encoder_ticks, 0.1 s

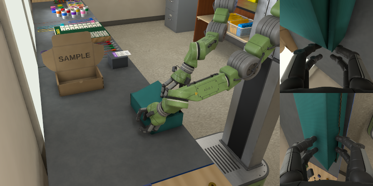R joints -39 -23 51 69 9 -89 -116, 479 30 866, 48 2 -88, -88 -3 -48, 49, tips 18 -33 147, 18 32 147, -18 32 147, -18 -33 147. L joints 5 21 12 49 61 -81 -75, 643 104 822, 32 -54 -78, -1 82 -57, 22, tips 18 19 147, 18 -19 147, -18 -18 146, -18 19 146. Torso joints 781. Base. Camera 967 891 1534, -30 -78 -55, -93 36 0
1606,1791,2630,2835,2146,1039,731,49,18,-33,147,18,32,147,-18,32,147,-18,-33,147,2104,2291,2190,2608,2738,1123,1200,22,18,19,147,18,-19,147,-18,-18,146,-18,19,146,781,0,0,2048

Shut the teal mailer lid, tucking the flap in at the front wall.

1629,1819,2646,2794,2218,975,724,44,18,-29,146,18,32,147,-18,32,146,-18,-30,146,2104,2292,2189,2608,2738,1124,1200,22,18,19,147,18,-19,147,-18,-18,146,-18,19,146,781,0,0,2048
